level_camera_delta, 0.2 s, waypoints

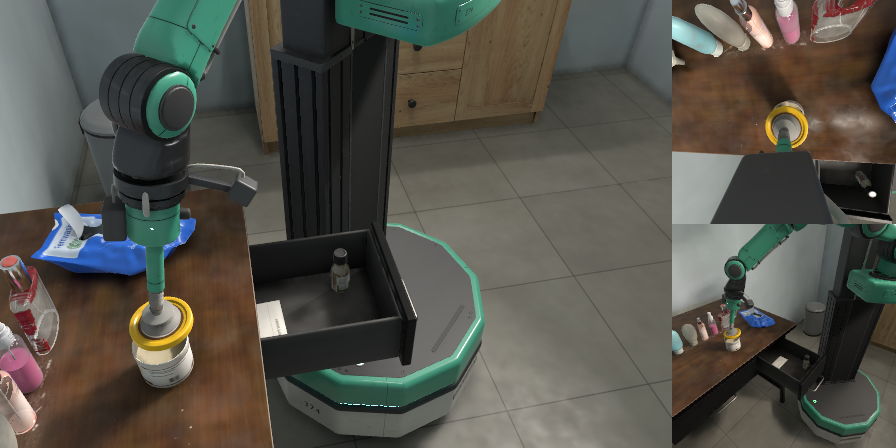R -205 526 409, -13 97 -20, -21 17 96, 0. Camera 1348, 0 67 75, 100 1 0

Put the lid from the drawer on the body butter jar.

R498504497498499502500
